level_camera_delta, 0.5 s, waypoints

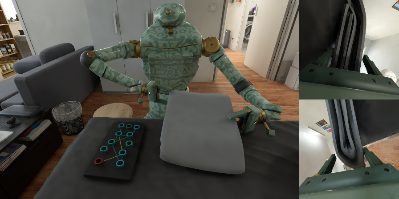R 85 397 764, 85 8 -52, 2 98 18, 85. L 305 430 547, -96 8 -28, -4 -99 -16, 88. Camera 1107, -2 47 88, 100 5 0

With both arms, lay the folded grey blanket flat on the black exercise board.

R501499500499499501488 L500499500500500500484
